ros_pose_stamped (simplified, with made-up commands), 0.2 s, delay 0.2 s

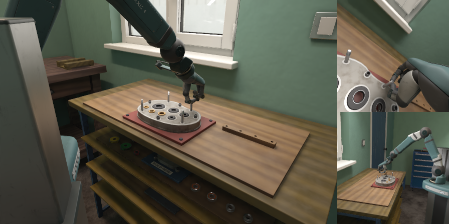R 286 -493 81, 0 0 -100, 39 -92 0, 0, tips 13 36 107, 19 52 108, 7 44 70. Base. Camera -420 -224 385, 89 -22 -41, -24 -97 1
pose: {position: {x: 0.2858, y: -0.4934, z: 0.0808}, orientation: {x: -0.980, y: -0.199, z: -0.001, w: 0.001}}
gripper: {position: 0.0000}
thumb: {thumb_x: 0.0134, thumb_y: 0.0365, thumb_z: 0.1066}
index: {index_x: 0.0194, index_y: 0.0524, index_z: 0.1082}
middle: {middle_x: 0.0067, middle_y: 0.0443, middle_z: 0.0696}
base: {forward: 0.0000, left: 0.0000, turn_left: 0.000}

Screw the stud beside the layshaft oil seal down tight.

pose: {position: {x: 0.2867, y: -0.4926, z: 0.0802}, orientation: {x: -0.980, y: -0.200, z: 0.000, w: 0.001}}
gripper: {position: 0.0029}
thumb: {thumb_x: 0.0191, thumb_y: 0.0329, thumb_z: 0.1054}
index: {index_x: 0.0180, index_y: 0.0584, index_z: 0.1080}
middle: {middle_x: 0.0066, middle_y: 0.0443, middle_z: 0.0706}
base: {forward: 0.0002, left: 0.0000, turn_left: 0.001}
